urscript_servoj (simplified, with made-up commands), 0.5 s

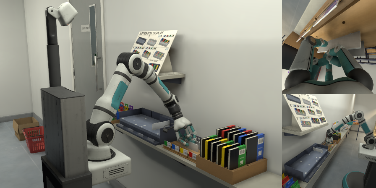R joints -14 29 103 -39 52 42, 615 14 56, 16 -47 -87, 98 0 18, 19, tips 0 -20 143, -14 4 118, 10 13 147, -10 14 147, 20 7 91. Torso joints 559. Base. Camera -464 -1158 637, 53 82 -19, 84 -55 -2
servoj([-0.2494, 0.5004, 1.8043, -0.6725, 0.9141, 0.7324])
rq_move(224)
set_thumb([0.000, -0.020, 0.143])
set_index([-0.014, 0.004, 0.118])
set_middle([0.010, 0.013, 0.147])
set_ring([-0.010, 0.014, 0.147])
set_little([0.020, 0.007, 0.091])
set_torso([0.559])
set_base([0.000, 0.000, 0.0000])

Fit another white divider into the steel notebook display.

rq_move(240)
set_thumb([0.000, -0.017, 0.146])
set_index([-0.017, 0.006, 0.112])
set_middle([0.006, 0.008, 0.145])
set_ring([-0.007, 0.010, 0.146])
set_little([0.020, 0.007, 0.094])
